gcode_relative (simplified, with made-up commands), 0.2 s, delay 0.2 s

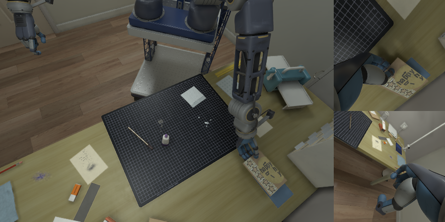R 639 -400 213, 0 0 -100, 94 34 0, 30, tips 13 10 91, 13 68 91, 5 36 62, -8 34 55. L 776 460 63, 61 73 -31, 21 23 95, 0, tips 16 -49 98, 18 -58 106, 4 -59 105, -10 -60 102. Camera 1008 152 666, -47 -9 -88, -26 96 5

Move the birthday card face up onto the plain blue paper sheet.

T1 G91 G1 X0.4 Y0.8 Z0.0 A0.0 B0.0 C0.0 S30.0
T2 G91 G1 X7.2 Y17.6 Z-0.3 A0.0 B0.1 C-0.6 S0.2
